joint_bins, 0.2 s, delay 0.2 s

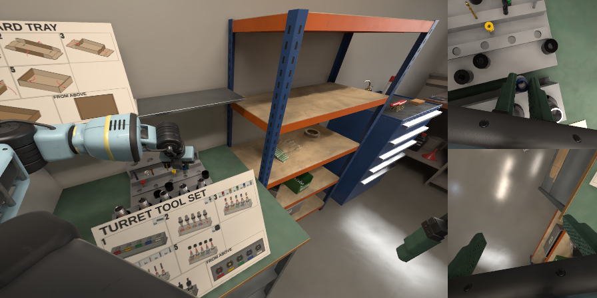R joints 91 63 -56 131 -76 111 -101, 319 -279 303, 0 1 -100, 17 99 1, 110. L joints 107 60 -106 109 -114 71 76, 512 347 171, 39 14 -91, 36 -93 1, 18. Torso joints 503. Base. Camera 115 30 604, 76 28 -58, 34 -94 0

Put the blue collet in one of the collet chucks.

127 128 127 128 127 128 127 255 131 139 130 149 132 130 119 0 129 128 128 128
